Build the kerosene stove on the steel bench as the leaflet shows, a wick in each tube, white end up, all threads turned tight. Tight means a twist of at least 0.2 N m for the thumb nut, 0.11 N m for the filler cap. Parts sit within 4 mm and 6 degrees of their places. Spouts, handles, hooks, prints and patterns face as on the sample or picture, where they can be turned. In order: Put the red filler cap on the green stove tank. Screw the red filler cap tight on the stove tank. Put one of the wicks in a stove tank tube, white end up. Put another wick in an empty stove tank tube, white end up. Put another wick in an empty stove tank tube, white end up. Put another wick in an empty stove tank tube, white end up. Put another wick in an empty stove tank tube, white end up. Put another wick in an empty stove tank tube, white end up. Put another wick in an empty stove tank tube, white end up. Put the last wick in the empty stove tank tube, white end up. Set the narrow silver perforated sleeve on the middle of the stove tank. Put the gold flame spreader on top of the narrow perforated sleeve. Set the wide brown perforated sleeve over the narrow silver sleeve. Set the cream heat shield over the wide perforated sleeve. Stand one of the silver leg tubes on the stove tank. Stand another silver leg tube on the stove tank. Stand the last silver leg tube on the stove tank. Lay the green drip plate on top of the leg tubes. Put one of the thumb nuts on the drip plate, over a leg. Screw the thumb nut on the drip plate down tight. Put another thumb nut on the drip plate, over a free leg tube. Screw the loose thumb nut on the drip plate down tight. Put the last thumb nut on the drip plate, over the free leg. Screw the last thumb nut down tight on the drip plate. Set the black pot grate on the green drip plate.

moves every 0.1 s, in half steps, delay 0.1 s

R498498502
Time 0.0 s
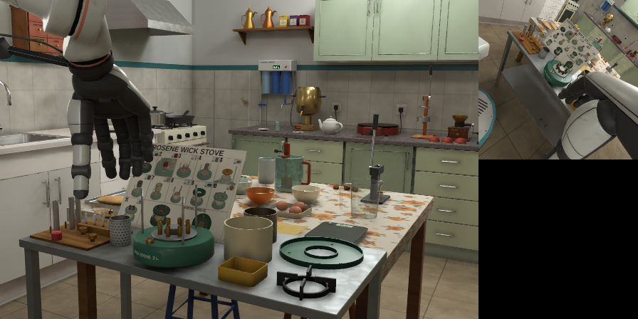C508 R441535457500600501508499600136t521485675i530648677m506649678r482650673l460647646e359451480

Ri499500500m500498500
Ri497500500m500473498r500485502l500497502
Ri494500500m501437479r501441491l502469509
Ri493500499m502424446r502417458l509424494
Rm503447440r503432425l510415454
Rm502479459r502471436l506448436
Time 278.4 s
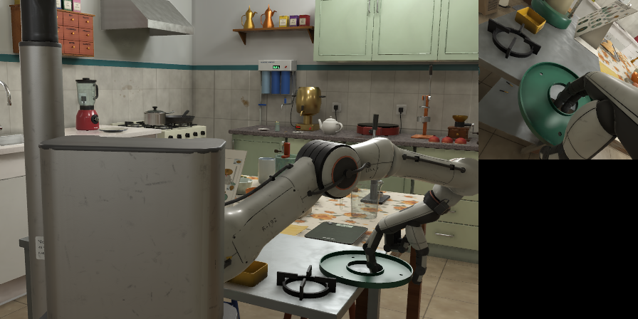C508 R598613552500600500418500558081t521515677i533617678m509618678r486557593l470556584e540535485

Rt500505500i500495500m500495500
Rt500504500i500495500m500495500
Rt500499500i500495500m500499500
Rt500508499m499496499r500500499l501500499
Rt501521498i499492499m499491498r500500496l501500496
Rt502532495i499487498m499486497
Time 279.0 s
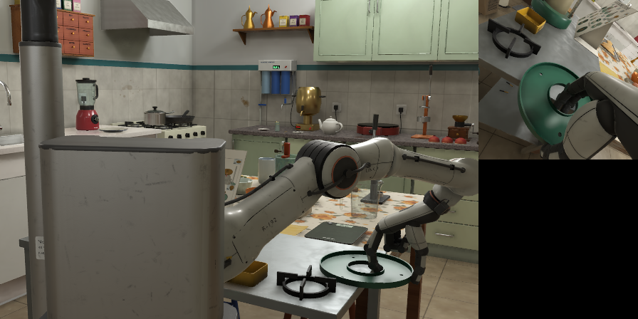C508 R598613552500600500418500558071t521519677i533611678m509612678r486557593l470556584e540535485

Rr500500496l501501496
R498498500t503532494i499484497m500484496r500500496l501501496
Rr500500496
Rm499484496r499501496l500501497
Rr499501496l500501497
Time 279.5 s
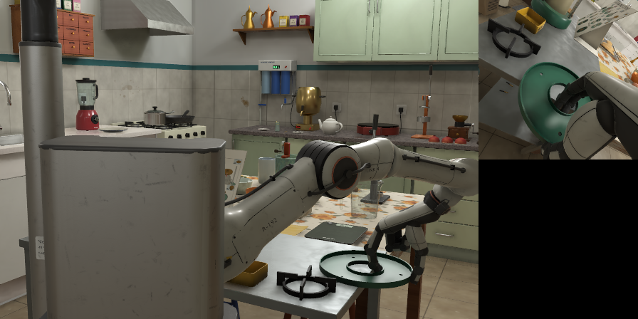C508 R598613552500600500418499558068t521521677i533610678m510611678r486557586l470557578e540535485

R498492498
R498478498r500501497l500501497
R494460498
R482440501
R466428501t502531494r500502499l500501499
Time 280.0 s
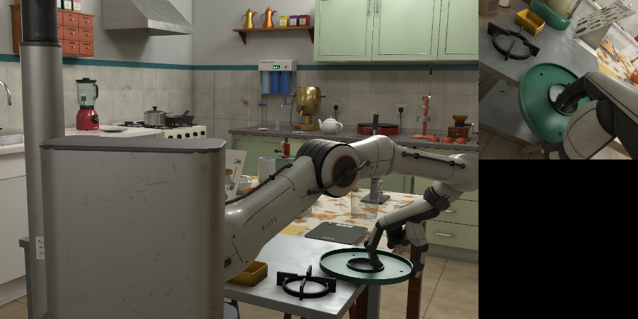C508 R598609552500600500418500558068t521521677i533611678m509611678r486558581l469559573e539533485

R450426502500504500500
R436436501500508502500
R424446503500514504500r499502499
R420456504502518502500
R416460504502518502500
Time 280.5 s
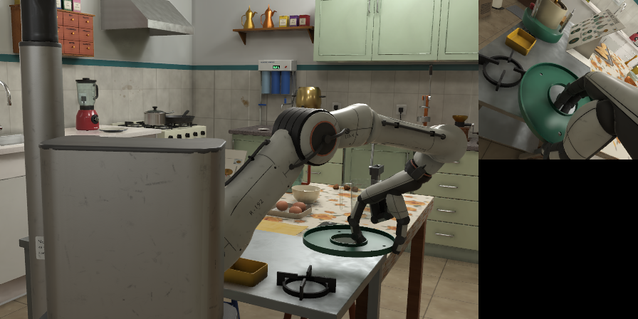C508 R582592553500600500423501564068t521522677i533611678m509611678r486561580l469560572e522512479

R416464502502520504500
R416466504502520504500
R414466504502520502500
R414464502502520502500
R416464502502520504500
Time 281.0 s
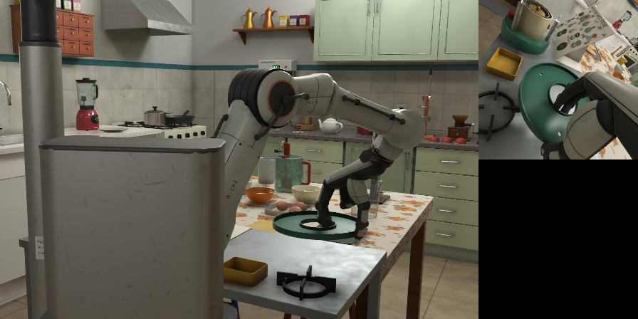C508 R562584555500600500435500576068t521522677i533611678m509611678r485561580l469560572e506500471

R416466504504520504500
R416466504504520502500
R414466504502520502500
R416466504502518502500
R416466504502520502500
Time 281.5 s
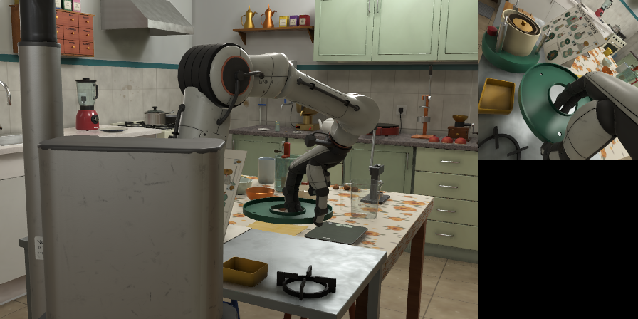C508 R537575556500600500453500588068t521522677i533611678m509611678r485561580l469560572e483491456

R418464504504520502500
R418466504504520504500
R416466504502520504500
R416466504502518502500
R418466504504518502500
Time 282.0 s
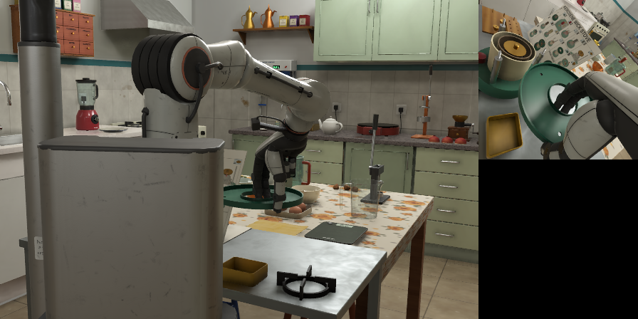C508 R517567557499600501469499595068t521522677i533611678m509611678r485561580l469560572e472490444

R416466504504520502500
R418466504502520502500t501531494
R418466504502520504500
R418464504504520504500
R418466504504520502500
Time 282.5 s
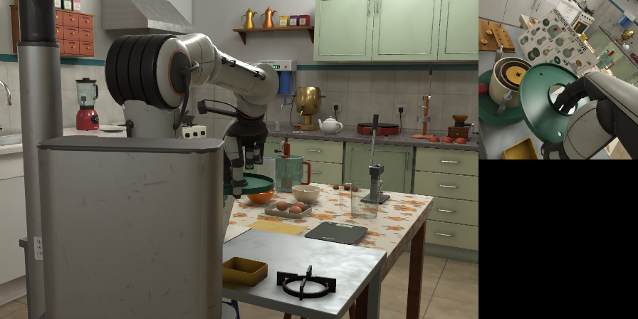C508 R494559558499600501487499599068t521522677i533611678m509611678r485561580l469560572e466492428

R418466504502520502500
R414468506504518504500
R416472506504516504500
R414484506502512504500
R420502506502506502500
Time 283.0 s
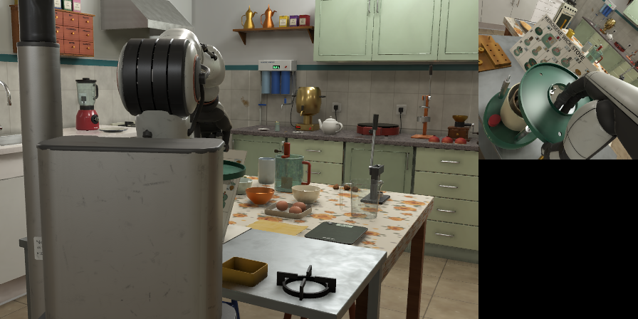C508 R469550560499600503507497600068t521522677i533611678m509611678r485561579l469560572e474494421

R438530503502502502500
R458546502
R480546501
R496530500
hold
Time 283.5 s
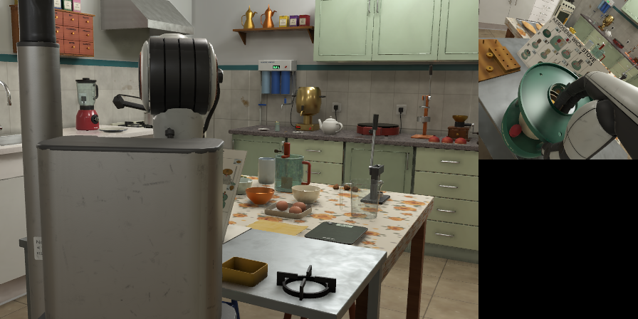C508 R456558561499600503508497600068t521522677i533611678m509611678r485561580l469560572e477493423

hold
R502496498
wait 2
R502498500
R504498500
R504498500502502500500
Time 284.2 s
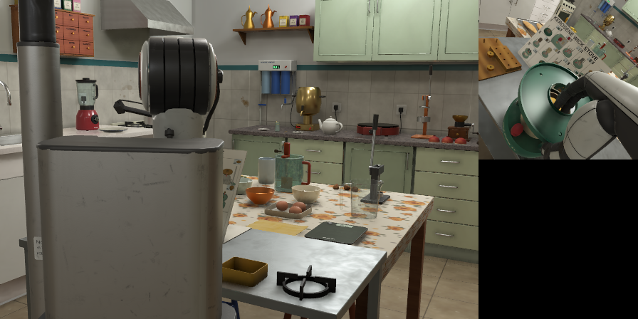C508 R457560561498600503508497600068t521522677i533611678m509611678r485561580l469560572e477493422

hold
hold
hold
R500500500502500498500
R500506502500500498500
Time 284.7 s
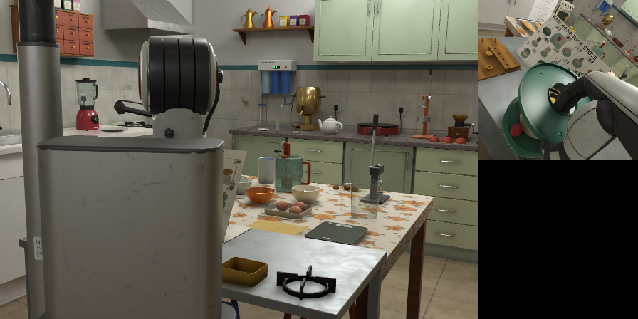C508 R457560561498600503509497600068t521522677i533611678m509611678r485561580l469560572e477493423

R498508502500500498500
R498508504500500498500
R498508502500500498500
R498508502500500498500
R500508500
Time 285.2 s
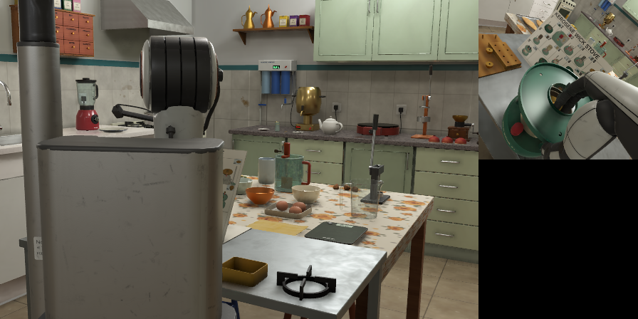C508 R456563562500600502509498600068t521522677i533611678m509611678r485561580l469560572e477493425

R502508500
R502508498
R502508498
R502496500
R502496500
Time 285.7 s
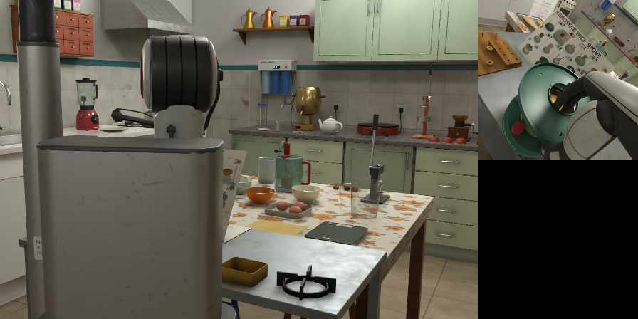C508 R456565562501600502509498600068t521522677i533610678m509611678r485561580l469560572e477492425

hold
R500498498
hold
hold
R502488500
R500482498
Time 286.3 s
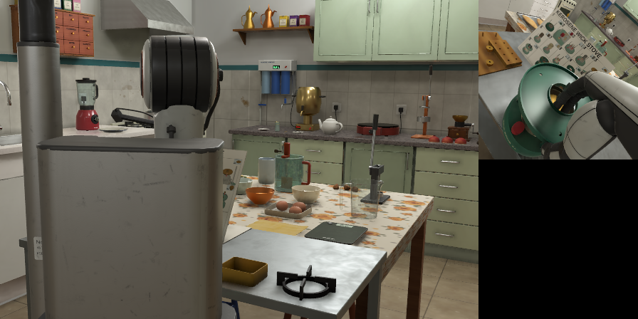C508 R456565562501600502509498600068t521522677i533610678m509611678r485561580l469560572e477492425

R500484500
hold
hold
hold
R508498498502490502500
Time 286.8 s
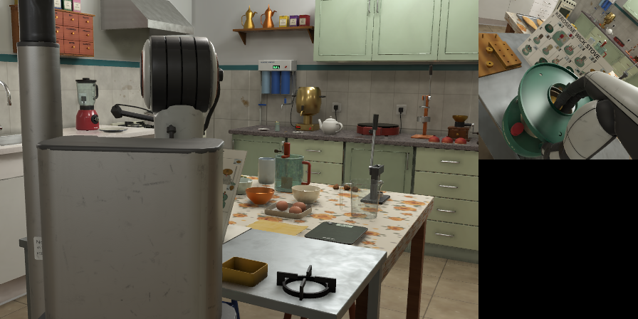C508 R456563562501600502509498600068t521522677i533610678m509611678r485561580l469560572e477492425

R516498497502482502500
R520500497502476500500
R520500499502474500500
R520500501502476502500
R518498501502480502500
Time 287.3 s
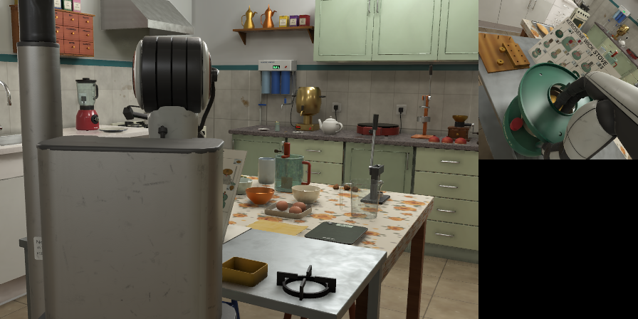C508 R460563561500600501490498599068t521522677i533610678m509611678r485561580l469560572e474493424

R510498500502488500500
R504498500
hold
hold
hold
hold
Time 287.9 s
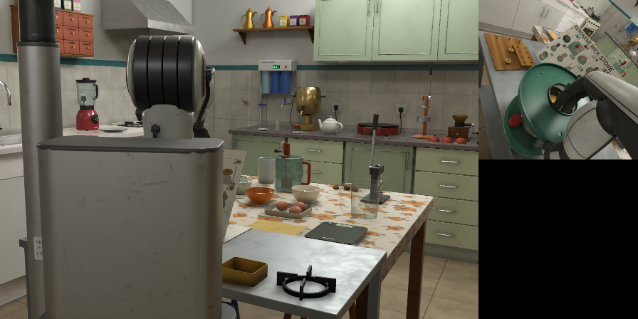C508 R462564562499600502483498598068t521522677i533610678m509611678r485561580l469560572e473492425

R500498498t503531494i500485498
hold
hold
R500496498
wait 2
R502498500
R500500502
R500504502
